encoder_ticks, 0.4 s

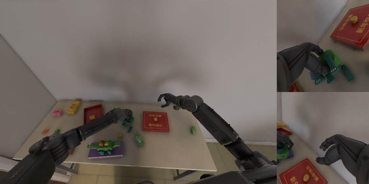R joints 1 46 -6 113 57 -45 15, 511 -252 237, 21 42 -88, 95 12 28, 29, tips 12 18 105, 20 60 106, 6 61 105, -8 34 55, -18 33 50. L joints 51 15 -83 75 29 -47 40, 539 -35 82, 2 2 -100, -83 55 0, 43, tips 13 -12 105, 19 -68 105, 5 -68 105, -8 -24 62, -17 -27 66. Torso joints 921. Base. Camera 134 -19 745, 70 -15 -70, -21 -98 0
2065,2574,1978,3328,2701,1534,2219,29,12,18,105,20,60,106,6,61,105,-8,34,55,-18,33,50,2626,2222,1102,2906,2378,1518,2508,43,13,-12,105,19,-68,105,5,-68,105,-8,-24,62,-17,-27,66,921,0,0,2048

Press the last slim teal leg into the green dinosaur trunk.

2064,2574,1978,3328,2701,1534,2220,29,12,18,105,20,60,106,6,60,105,-8,34,54,-18,33,50,2624,2233,1083,2906,2412,1552,2456,28,17,-54,89,18,-45,100,5,-45,98,-8,-24,62,-15,-28,65,921,0,0,2048
